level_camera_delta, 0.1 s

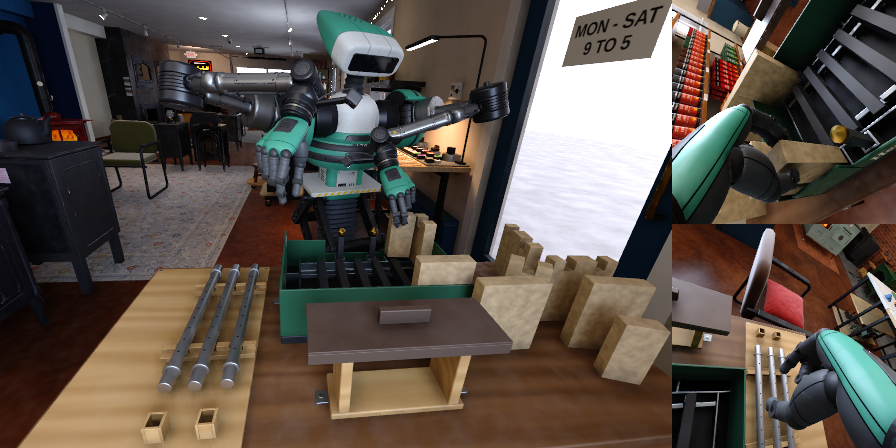R -80 171 553, 0 100 -1, -37 -1 -93, 20, tips 15 23 124, 15 71 126, 7 43 74, -10 40 66, -22 39 59. L 179 298 772, 29 95 4, -12 -1 99, 25, tips 15 -28 124, 23 -68 125, 6 -68 125, -10 -43 56, -22 -41 51. Base. Camera 455, 2 38 92, 100 -4 0

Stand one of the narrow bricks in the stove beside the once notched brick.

R500500500500500500501t500500500i500500499m500500500r500500499l500500500 L501510503500500499485t501484496i499509498m499508497r500500500l501501501 B500500500
